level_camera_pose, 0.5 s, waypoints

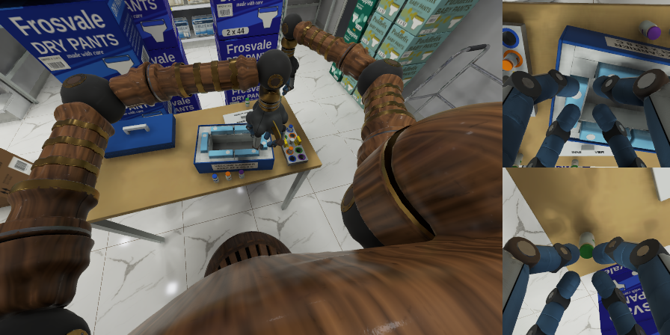R 164 582 827, 0 100 -1, -58 1 81, 27, tips 0 -24 179, 23 0 179, 0 23 179, -24 0 179. L 48 506 411, -1 100 8, -49 6 -87, 28, tips 0 24 179, 23 -1 179, 0 -24 179, -24 0 179. Base. Camera 673, 0 87 50, 100 0 0
R541645457500600499442501581027t500500500i500500500m500500500r500500500 L512626353499600508451506413028t500500500i500500500m500500500r500500500 B500500500

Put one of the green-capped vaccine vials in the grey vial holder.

R541648457500600500442500581027t500501500 L497621348500600500451500413028
